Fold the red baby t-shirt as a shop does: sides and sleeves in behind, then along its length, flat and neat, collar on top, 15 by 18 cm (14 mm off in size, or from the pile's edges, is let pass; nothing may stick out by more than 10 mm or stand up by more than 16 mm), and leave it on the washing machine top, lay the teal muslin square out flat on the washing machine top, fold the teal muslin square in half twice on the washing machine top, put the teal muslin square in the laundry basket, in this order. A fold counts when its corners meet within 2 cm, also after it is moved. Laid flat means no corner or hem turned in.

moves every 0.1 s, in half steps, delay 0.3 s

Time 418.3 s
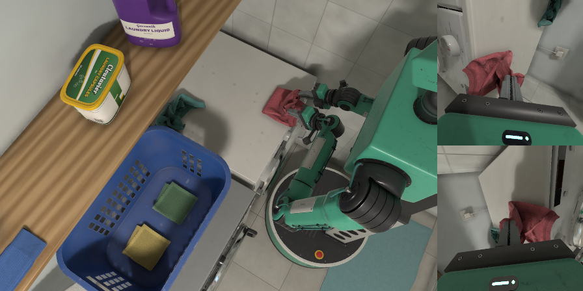C569 R584831433427553543546585473002e705793366 L572832413437553557454415528002e560809300

R513524491502500504500e507492493 L513526491502500504500
R511522493e506492495 L511522491
R511522493502500502500e504494494 L509522493502500502500
R509520493502500504500e502494494 L509520493502500502500
R507518493e502496496 L508518495
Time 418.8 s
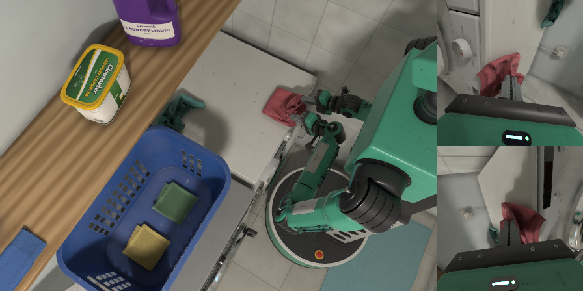C569 R586838431426550544543586474002e707790363 L575839410435549558457413526002e562810298

R506512495502500502500e502498498 L506512495502502502500
R504508496e500498498 L504508496
Re500500498
hold
hold
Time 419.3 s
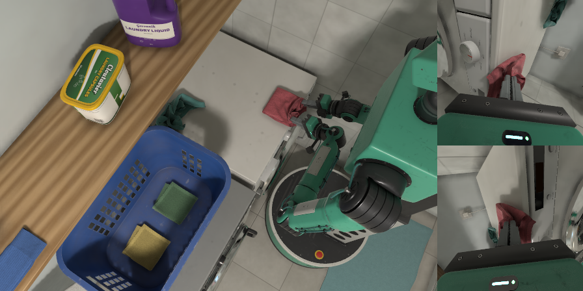C569 R588841430425548545541588475002e708789362 L576843409435548559459412525002e563810297

hold
hold
hold
R500500500 L500500500
hold
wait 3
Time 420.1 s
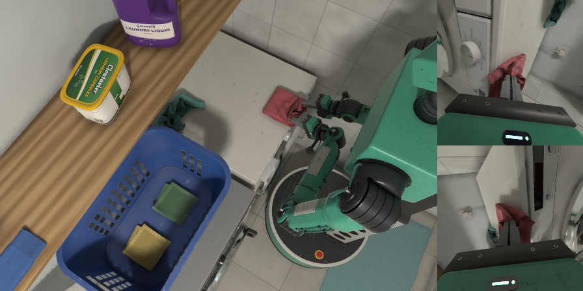C569 R588842430425548545541588475002e708789362 L576843410435548559459412525002e563811298

hold
R504502496 L504502496500498502500
R508508495500500502500 L508508495
R511510493 L510510495502498502500
R511510493502500502500 L508508495502500502500
L506504495
L502502496
hold
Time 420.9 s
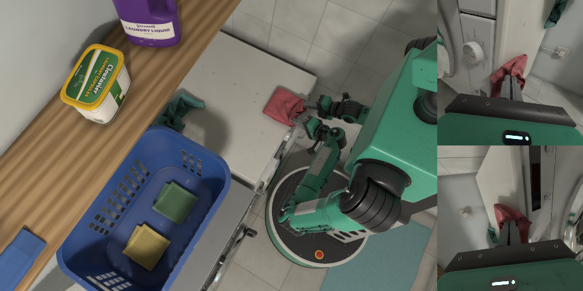C569 R589844429424547545540588476002e709788362 L578845409434546559460412524002e565811298

hold
hold
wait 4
R500500498500500500511 L500498498500500500511
hold
R500498498500500500497
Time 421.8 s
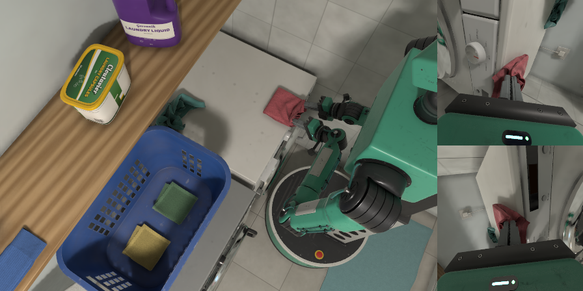C569 R589844429424547545540588476002e709788362 L578845409434546559460412524002e565811297

R502498500500500500493
R502498500500500500493
R500498498500500500510
R500498498
hold
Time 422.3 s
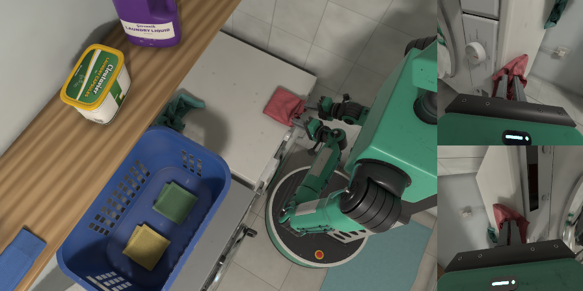C569 R590844429424547545540588476003e709788362 L578845409434546559460412524013e565811297

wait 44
L502498498
R502498498 L504498498
R504496496500498500503 L506496497502500500503
R508494495 L508496495
R511494493 L511496493500500500500
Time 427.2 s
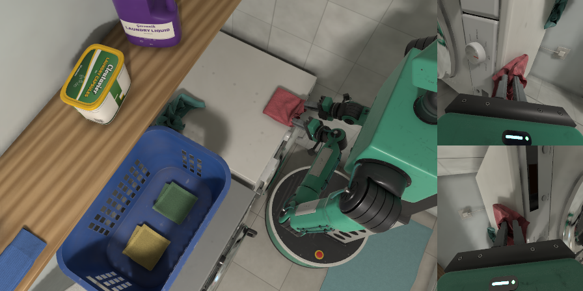C569 R590844429424547545540588476013e709788362 L578845409434546559460412524013e565811297

R513496491 L513496491
R513498489502500500503 L515498491
R515500489 L515498491
R515500489 L515498491502500502503
R515498489500500502500 L515498489e502500500
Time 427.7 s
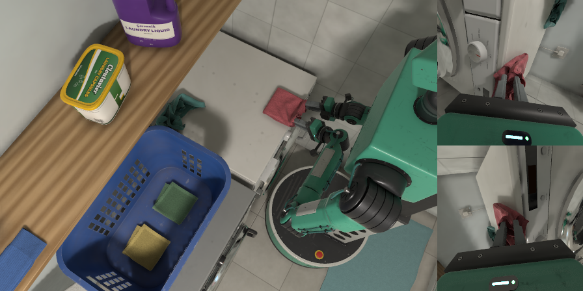C569 R592843428424547544541588476019e711786361 L581844407434546559460412524016e567812296

R515498489 L515500489
R517498489502500502500 L515500489
R517498489502500502504 L517500489500500502503
R517500489 L517498489
R515500491500500502506 L515498491
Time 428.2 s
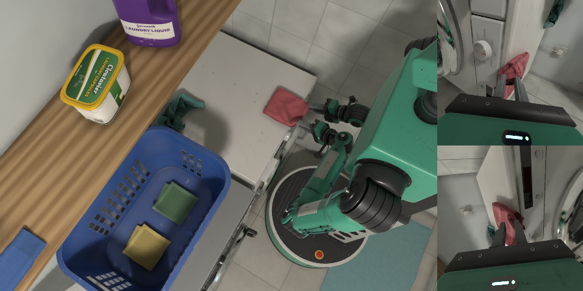C569 R596843425423546545540589477019e714782359 L585844405433545560461411523019e568812296

R515500491 L515498491502500500500
R515498491 L515500491502500502505
R513498491 L513500491
R513498491502500500504 L513500491
R513500491 L513498491
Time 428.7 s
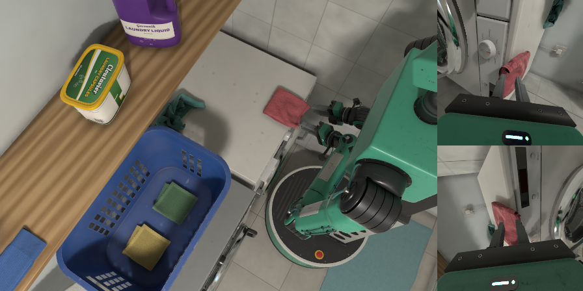C569 R600843423423545545539589477025e716779357 L589844403433544560462410522027e571812295

R511500491 L511498493500500500503
R509500493500500502500 L508500495
R506498495 L506500495
hold
hold
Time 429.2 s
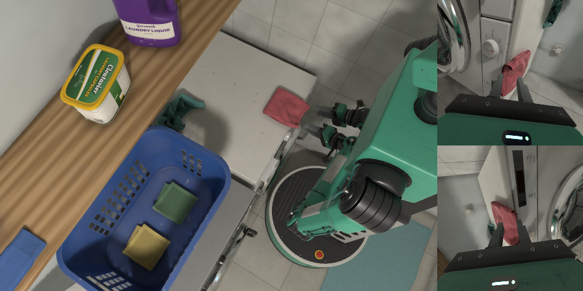C569 R603843421423544545538590478029e718776355 L592844401433543560462410523030e573813294

hold
hold
R498506502500500498507 L498504500500500498506
R494512501498502496516 L498510502500500498515
R490514503497502494500 L496514502498500496500
R488514505497500494510 L494514501497500494510
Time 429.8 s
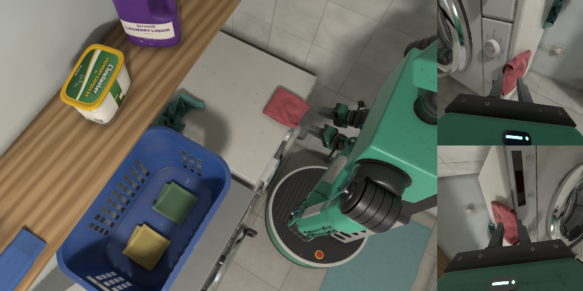C569 R603843421422544545538590478035e718776355 L592845400433544560462410522030e573813293

R487516507497500494500 L490514503497500494500
R485516507497500494512 L488514505497502494512
R481514508 L485514509
R481512510500500498511 L481512510500500498511e487496511
R479510512 L479510512
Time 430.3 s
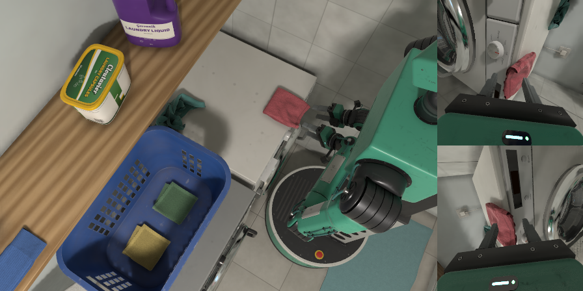C569 R600848422425550544543587475067e715781357 L590849402435548559458413525068e572813293

R477508514 L477506512
R477504514 L475504512
R477500512 L475502512
R479500512 L479500512
R479500512 L479498512
